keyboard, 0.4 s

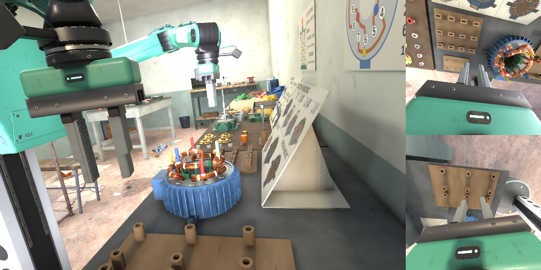R -126 90 263, 1 100 0, -100 1 -4, 32. L 22 81 765, -1 100 -1, -23 -1 -97, 21. Base. Camera 1122, -3 23 97, 99 13 0

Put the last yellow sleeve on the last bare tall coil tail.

R> w1 L> d4 r2 w94 l1
